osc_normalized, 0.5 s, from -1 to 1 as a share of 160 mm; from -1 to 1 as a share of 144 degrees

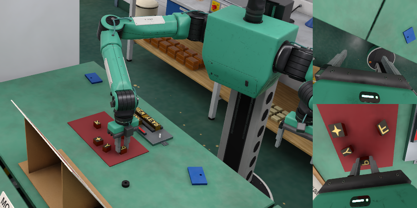R 641 -152 26, 0 1 -100, -98 22 0, 28. L 467 424 233, 0 0 -100, 0 -100 0, 110. Base. Camera 1671 721 1055, -70 -50 -52, -62 78 9

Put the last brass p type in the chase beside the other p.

[-0.023, -0.009, 0.196, 0.000, 0.001, 0.036, 1.00, 0.000, 0.000, 0.000, 0.000, 0.000, 0.000, -1.00, 0.000, 0.000, 0.000]
